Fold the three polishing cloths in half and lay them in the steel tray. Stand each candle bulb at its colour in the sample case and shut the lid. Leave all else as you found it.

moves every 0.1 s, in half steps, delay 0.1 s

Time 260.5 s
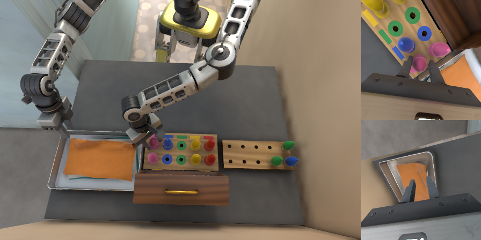C568 R406671309499595467502533595028e413627398 L482681302520595477424500435041e534614346

L500468500
L501452498
L503444499
L513438499500496500500
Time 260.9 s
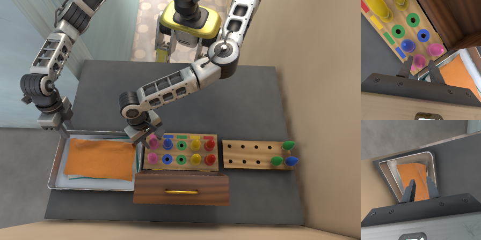C568 R406671309499595467502533595028e413627398 L482673301520595477424500435041e535611345

L525436496500492500500
L540454496500492500500
L550476493500492500500
L561488491500490500500
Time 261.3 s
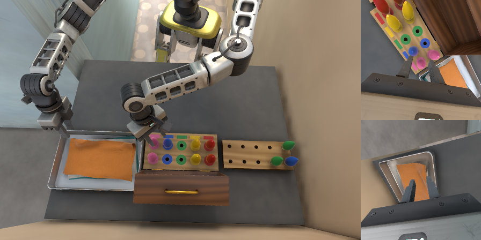C568 R406671309499595467502533595028e413627398 L489662301521595477427500432041e542604343

L567490491500490500500
L576492490500490500500
L583494490500490500500
L588494488500490500500
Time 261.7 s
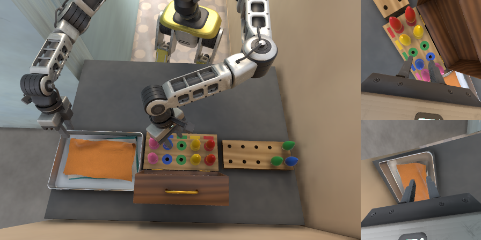C568 R406671309499595467502533595028e413627398 L504660299523595479432499426041e555602340

L590496487503490499500
L592496487503490499500
L591498489500490500500
L590498488500490500500
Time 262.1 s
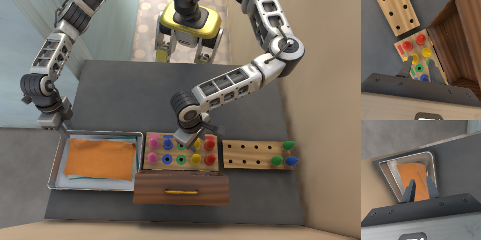C568 R406671309499595467502533595028e413627398 L524659296524595481438500421041e572601341

L588498488500490500500
L583498488500490500500
L581500489501490498500
L581500489501490498500
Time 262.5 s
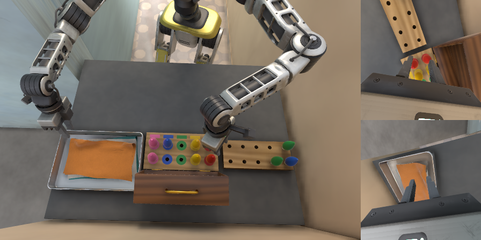C568 R406671309499595467502533595028e413627398 L543659293525595483444500417041e586601344

L583500488500490500500
L583502488500490500500
L583502490500490500500
L583502490500490500500
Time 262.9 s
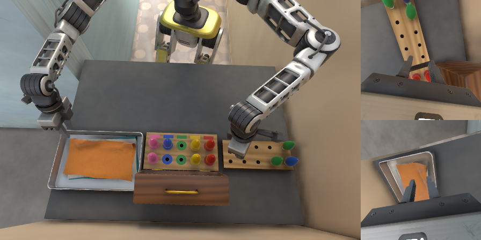C568 R406671309499595467502533595028e413627398 L561659291527595485451500413041e597602349

L581502487500490500500
L579504489501490498500
L578504491501490498500
L576504490498490499500e523496517
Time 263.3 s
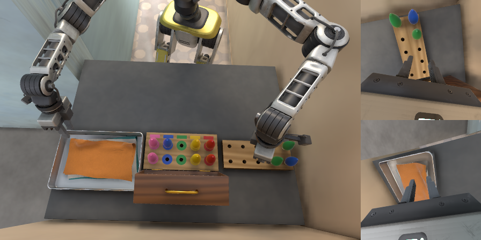C568 R406671309499595467502533595028e413627398 L578659288528595487457501410041e604602353

L574506489498490499500
L567518491500490500500
L560532492500490500500
L536534494500494500500
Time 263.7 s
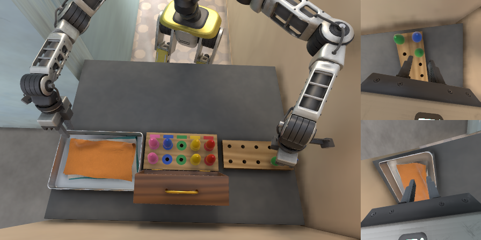C568 R406671309499595467502533595028e413627398 L594662286529595489464500407041e609603357

L513528499
L500514500
hold
hold
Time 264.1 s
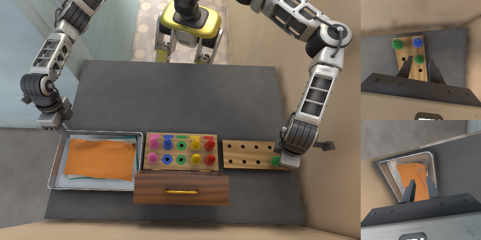C568 R406671309499595467502533595028e413627398 L597667286529595490466500406041e609604357

hold
L500500500
hold
hold
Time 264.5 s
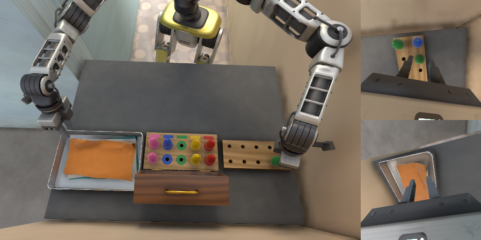C568 R406671309499595467502533595028e413627398 L597667286529595490466500406041e609604357

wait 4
L500510500
L500520500
L500532500
L500540500
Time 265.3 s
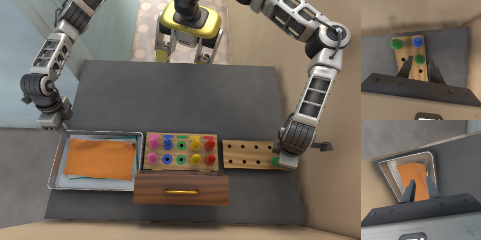C568 R406671309499595467502533595028e413627398 L597670286529595490466500406041e609605357

L500544500
L498540499
L498532499
L500524500
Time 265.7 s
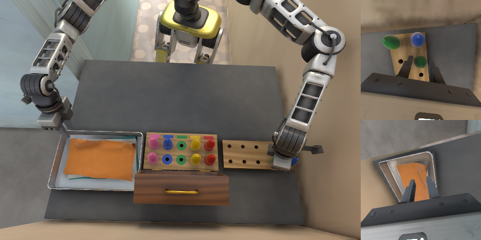C568 R406671309499595467502533595028e413627398 L597679286529595490466500406041e608608356

L502512501
hold
L500500500
L500500500500500500497
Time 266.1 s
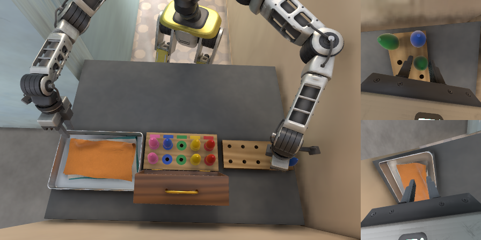C568 R406671309499595467502533595028e413627398 L597681286529595490466500406041e607609356

hold
L500500500500500500497
hold
L500500500500500500497
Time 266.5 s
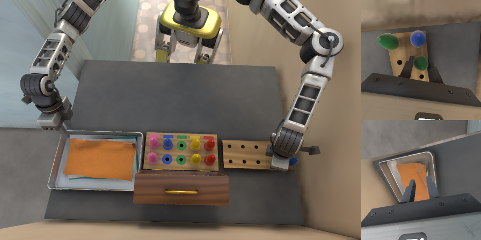C568 R406671309499595467502533595028e413627398 L597681286529595490466500406034e607609356

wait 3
L500492500
L500482500
L500472500
L500468500
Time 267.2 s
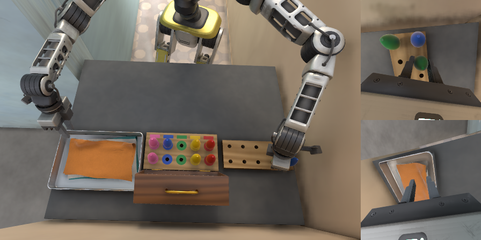C568 R406671309499595467502533595028e413627398 L597679286529595490466500406034e608609356

L498470499
L497474501
L489468500
L477462500500502500500
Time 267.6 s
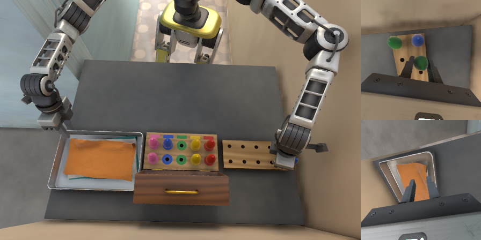C568 R406671309499595467502533595028e413627398 L597672286529595490466500406034e609607357

L457454501500504500500
L442450502500508500500
L428454503500510500500
L422460503500512500500e473478481
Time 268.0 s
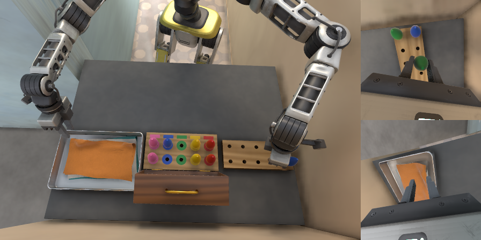C568 R406671309499595467502533595028e413627398 L587662286529595488462500408034e607604355

L415464505500512500500
L412466506500512500500
L410472507500514500500
L408480506500514500500
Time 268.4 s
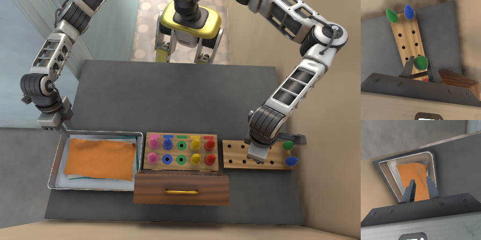C568 R406671309499595467502533595028e413627398 L568655287527595485453500412034e601600351

L409486505502512501500
L409490505502512501500
L409496505500516500500
L407500504500518500500
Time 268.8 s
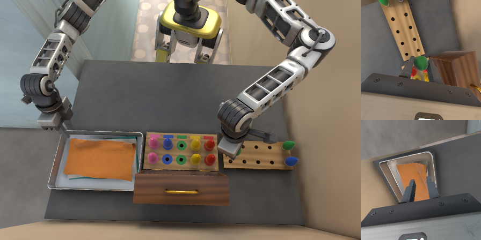C568 R406671309499595467502533595028e413627398 L548652289526595483445500417034e590598346

L408500502500518500500
L408500502499518502500
L411502499499518502500
L414510496500516500500
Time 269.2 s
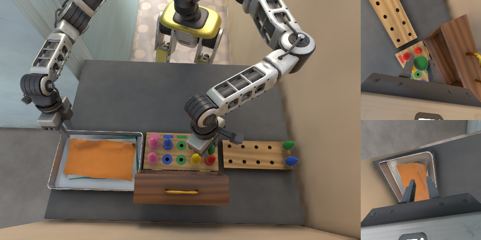C568 R406671309499595467502533595028e413627398 L528652289523595480434500425034e576598342

L419532494500512500500
L426554492500510500500
L450570492500508500500
L474574495
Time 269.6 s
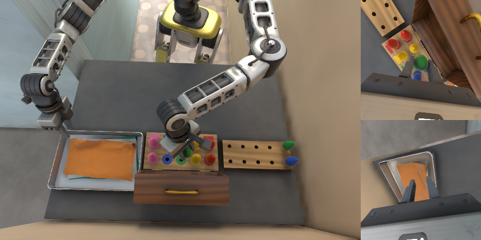C568 R406671309499595467502533595028e413627398 L511660288522595478427501431034e561602340

L491568497497502501500
L496554499
L500528500500502500500
L500508500
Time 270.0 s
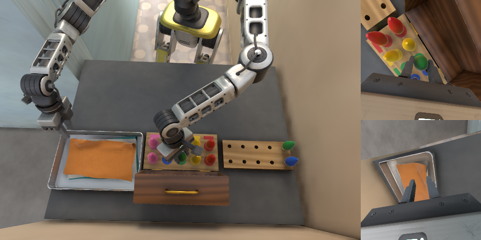C568 R406671309499595467502533595028e413627398 L509673287521595477426500432034e556609340

hold
hold
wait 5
L500504500
L500508500
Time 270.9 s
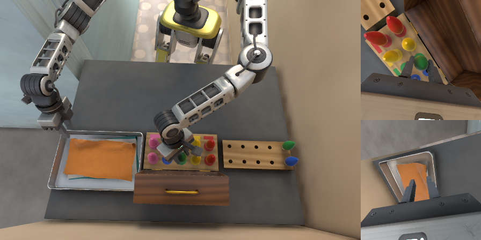C568 R406671309499595467502533595028e413627398 L509674287521595477426500433034e556609340

L500512500
L500514500
L500518500
L500520500
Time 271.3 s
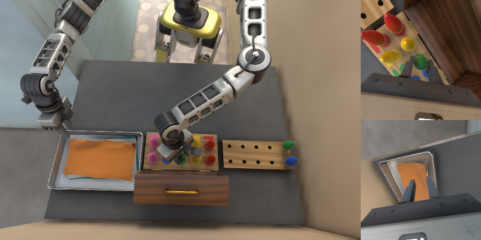C568 R406671309499595467502533595028e413627398 L509676287521595477426500433034e555610340

L500520500
L502518501
L502512501
hold
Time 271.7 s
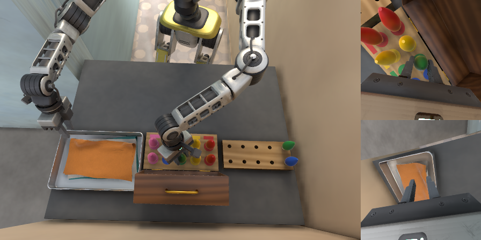C568 R406671309499595467502533595028e413627398 L509681288521595477426500433034e555613341

hold
hold
hold
hold
L500500500500500500507
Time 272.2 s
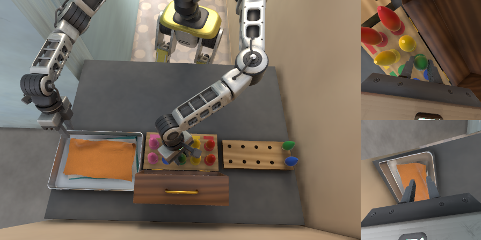C568 R406671309499595467502533595028e413627398 L509681288521595477426500433034e555613341

hold
hold
hold
hold
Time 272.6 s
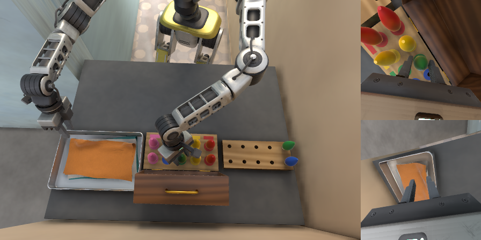C568 R406671309499595467502533595028e413627398 L509681288521595477426500433041e555613341

hold
hold
hold
hold
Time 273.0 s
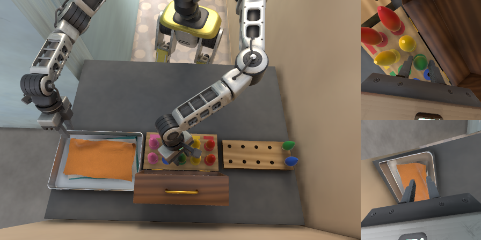C568 R406671309499595467502533595028e413627398 L509681288521595477426500433041e555613341

L500484500
L500468500
L501452498
L502444501500498500500
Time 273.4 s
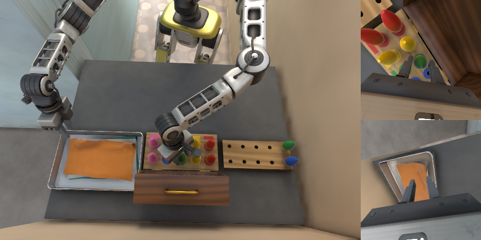C568 R406671309499595467502533595028e413627398 L509677287521595477426500433041e556611340

L512436502500488500500
L526436503500476500500
L543454505500468500500
L553476507500466500500
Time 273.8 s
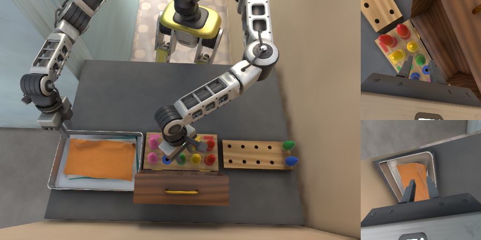C568 R406671309499595467502533595028e413627398 L512664288523595479432500426041e559605340

L563488508500466500500
L571490509500466500500
L579492510500466500500
L583492512500468500500
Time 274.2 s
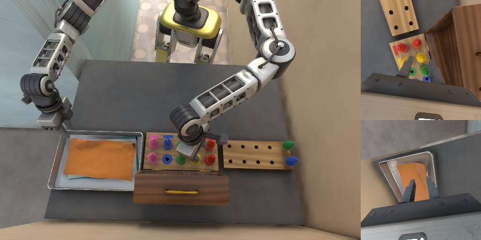C568 R406671309499595467502533595028e413627398 L525660290527595485453500412041e568603340

L587494513501468498500
L589496512503466499500
L589498512502466501500
L587498513500466500500
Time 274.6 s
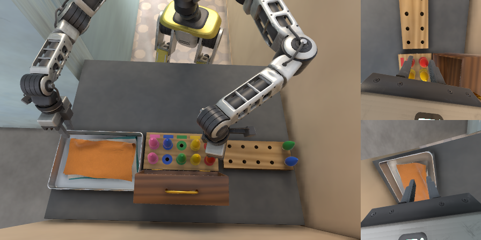C568 R406671309499595467502533595028e413627398 L544659292530595493477500403041e582602343

L582498513500466500500
L579500510500466500500
L578500510501468498500
L577502511501468498500e537492520
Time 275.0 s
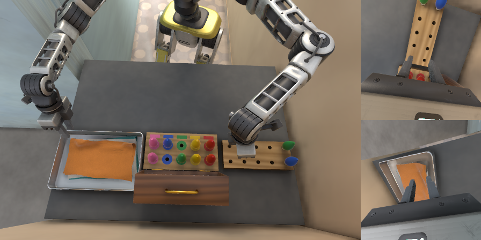C568 R406671309499595467502533595028e413627398 L562658295530595500502500400041e594603347

L579502512500466500500e540494523
L579500510500466500500
L578502510500466500500
L575502511500466500500
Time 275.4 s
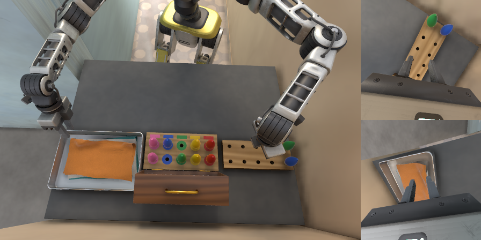C568 R406671309499595467502533595028e413627398 L579659297530595508527500404041e603602352

L575502511500468500500
L573504510500468500500
L569506510501466498500
L567508510501466498500
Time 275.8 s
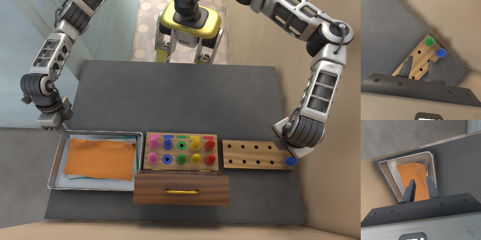C568 R406671309499595467502533595028e413627398 L596659299526595516551500414041e609603357

L563518508500466500500
L557530508500470500500
L535532504500482500500
L513528500
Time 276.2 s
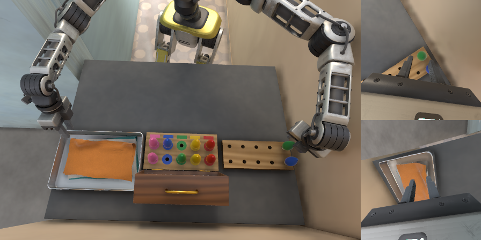C568 R406671309499595467502533595028e413627398 L609663301522595522570500429041e612604359

L500516500
hold
L498500499
hold
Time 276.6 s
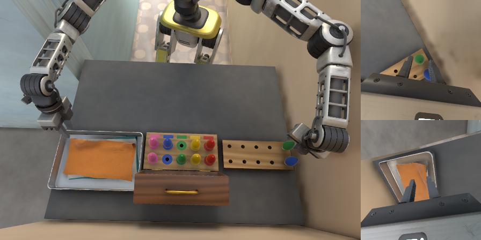C568 R406671309499595467502533595028e413627398 L611667301521595523572500431041e612606359

hold
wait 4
L500508500
L500520500
L500532500
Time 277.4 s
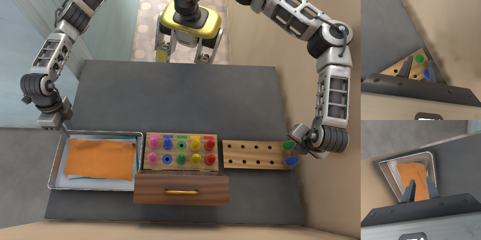C568 R406671309499595467502533595028e413627398 L611668301521595523572500431041e612606359

L500540500
L500542500
L502542501
L500534500
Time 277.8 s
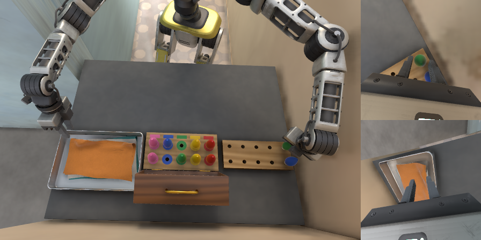C568 R406671309499595467502533595028e413627398 L611676301521595523572500431041e611609358

L500524500
L500512500
hold
hold
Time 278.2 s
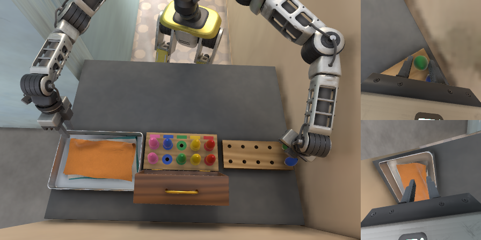C568 R406671309499595467502533595028e413627398 L611681301521595523572500431041e610611358

L500500500498500499497
hold
hold
L500498500500500500497
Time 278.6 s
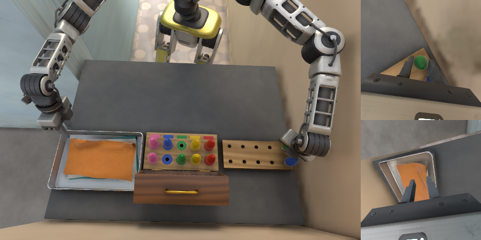C568 R406671309499595467502533595028e413627398 L611681301522595522572500431038e610611358

hold
L500500500502500501497
hold
L500500500500500500500
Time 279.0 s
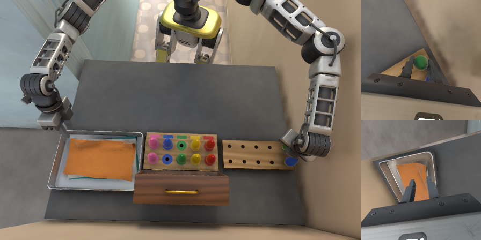C568 R406671309499595467502533595028e413627398 L611681301521595523572500431033e610610358

hold
hold
L500492500
L500482500
